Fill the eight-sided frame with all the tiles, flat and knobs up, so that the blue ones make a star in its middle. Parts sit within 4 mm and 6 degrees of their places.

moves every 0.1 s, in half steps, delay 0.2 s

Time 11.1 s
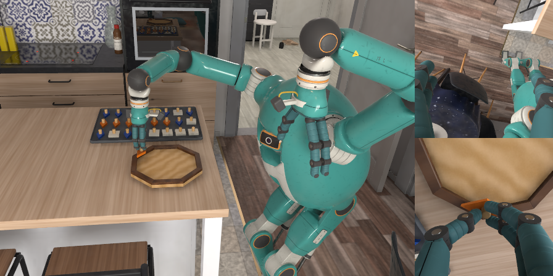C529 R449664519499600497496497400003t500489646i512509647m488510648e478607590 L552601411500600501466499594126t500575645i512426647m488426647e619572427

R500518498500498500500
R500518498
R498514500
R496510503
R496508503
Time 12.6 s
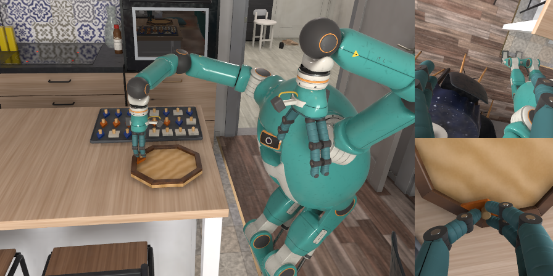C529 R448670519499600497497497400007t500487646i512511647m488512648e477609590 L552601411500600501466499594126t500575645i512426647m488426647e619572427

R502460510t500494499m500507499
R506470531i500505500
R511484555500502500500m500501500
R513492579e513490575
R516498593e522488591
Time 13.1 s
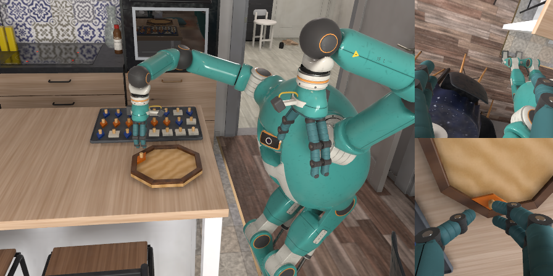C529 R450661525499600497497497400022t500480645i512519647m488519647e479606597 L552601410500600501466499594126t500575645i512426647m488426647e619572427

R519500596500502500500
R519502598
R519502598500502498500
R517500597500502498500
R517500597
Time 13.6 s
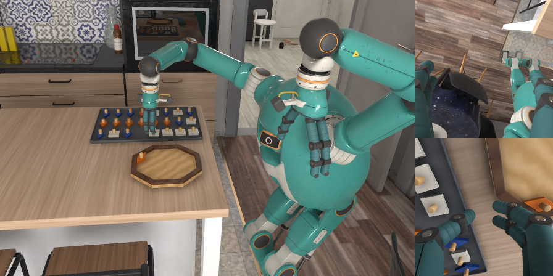C529 R455661552499600496495496400022t500480645i512520647m488519647e487604623 L552601410500600501466499594126t500575645i512426647m488426647e619572427

R519500598500502500500
R519500598500504500500
R519500596
R518506592500502498500
R517510586
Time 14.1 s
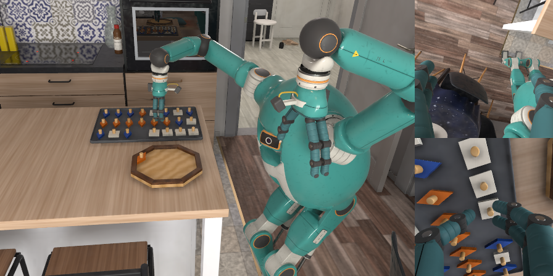C529 R460661579499600495493495400022t500480645i512519647m488519647e503605644 L552601411500600501466499594126t500575645i512426647m488426647e619572427

R514516571
R510520551502502500500
R504520532
R501514514
R501508504
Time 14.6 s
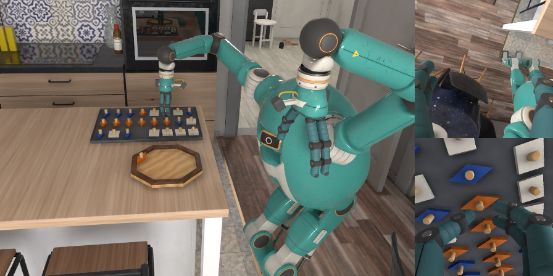C529 R463665596499600495491495400022t500480645i512519647m488519647e515606654 L552601411500600501466499594126t500575645i512426647m488426647e619572427

hold
hold
hold
R498508500t500505500i500495500m500495500
R498518500498500500500
R498524498t500505500i500494500m500495500
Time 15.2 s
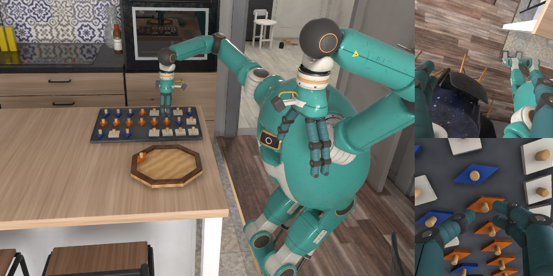C529 R463667597499600496491496400021t500480645i512519647m488518647e515606654 L552601411500600501466499594126t500575645i512426647m488426647e619572427

R498524500t500505500i500494500m500495500
R500518500t500505500i500494500m500495500
R500510500t500505500i500494500m500495500
Rt500505500i500494500m500494500
Rt500501500i500499500m500499500
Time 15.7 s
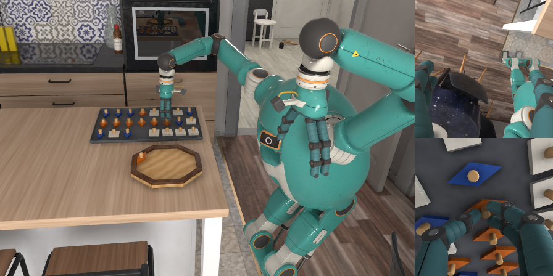C529 R463672597499600495491495401005t500488646i512510647m488511647e515607654 L552601411500600501466499594126t500575645i512426647m488426647e619572427

Rt500502499i500498499m500498499
hold
R500498500
R500484500
R500468498
R501454496
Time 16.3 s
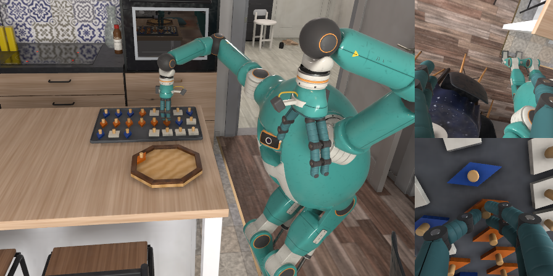C529 R463671597499600495491495401004t500488646i512509647m488510647e515607654 L552601411500600501466499594126t500575645i512426647m488426647e619572427

R499446486500498500500
R497460462500496500500
R492478436500492500500
R487490415500490500500e442492452
R487498401500490500500e435488439
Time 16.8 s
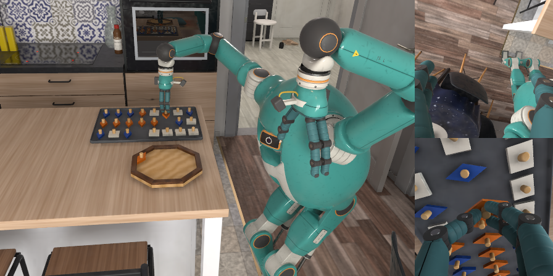C529 R462660589499600495495495400004t500488646i512509647m488510647e510606650 L552601411500600501466499594126t500575645i512426647m488426647e619572427

R488500396500488500500
R488500396500488500500
R486500397500488500500
R488500396500488500500
R488500396498488502500e455494415
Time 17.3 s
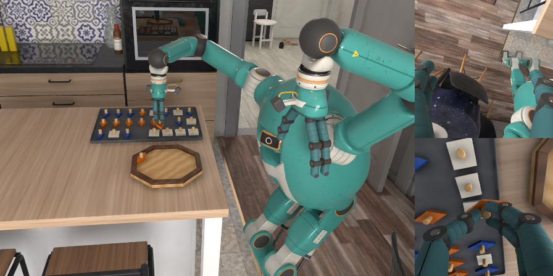C529 R458660561500600495506495400004t500488646i512509647m488510647e492604630 L552601411500600501466500594126t500575645i512426647m488426647e619572427

R488500396498488502500
R488500396498488500500
R488500396498488500500
R488500396500488500500
R488500398500488500500e486498399
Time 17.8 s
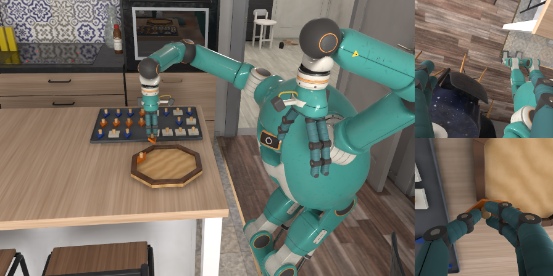C529 R455660532501600495517495402004t500488646i512509647m488510647e481605605 L552601411500600501466500594126t500575645i512426647m488426647e619572427

R489502400498490502500
R488504409498490502500
R490504427498492500500
R494508446500494500500
R496508468
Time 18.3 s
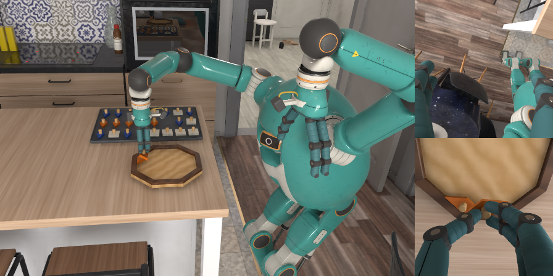C529 R452661506501600495527495404004t500488646i512509647m488510647e478606579 L552601410500600501466499594126t500575645i512426647m488426647e619572427

R497506484498498502500
R499502494
hold
hold
hold
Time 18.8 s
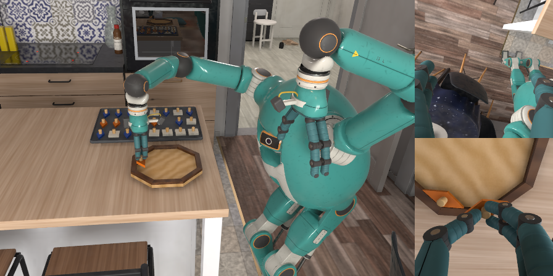C529 R451662501500600495529495404004t500488646i512509647m488510647e479608574 L552601411500600501466499594126t500575645i512426647m488426647e619572427

R500508500502500498500
R500516502
R500522502
R498524500500500498500
R500522500
R500518500
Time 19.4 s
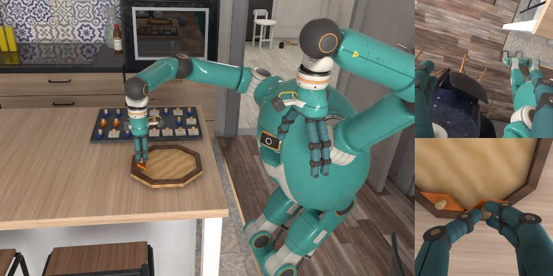C529 R451665501501600495529495404004t500488646i512509647m488510647e478610574 L552601411500600501466499594126t500575645i512426647m488426647e619572427

R496512499
R494508499
R498506498
R500508498
hold
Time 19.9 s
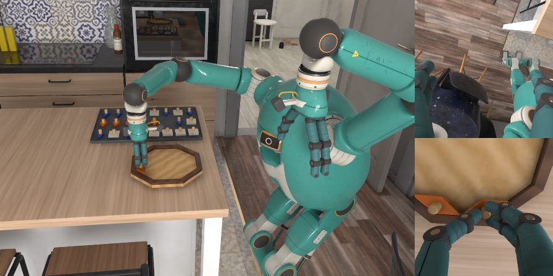C529 R450669501502600495529495404004t500488646i512509647m488510647e478612573 L552601411500600501466499594126t500575645i512426647m488426647e619572427

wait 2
Rt500501500i500499500m500499500
R500502500t500501500i500499500m500499500
Rt500498500i500502500m500502500
R500500500t500497500i500503500m500503500
R500490500t500496500i500505500m500505500
R500476502t500493500i500509500m500508500e503480495
R499464504
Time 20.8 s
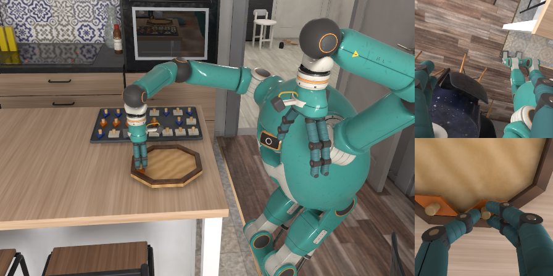C529 R450669501502600495529495404009t500486646i512512647m488512647e478612573 L552601411500600501466499594126t500575645i512426647m488426647e619572427

R500458510
R500470533
R499482559500502500500i500501499
R498494584500504500500
R499498598500504500500
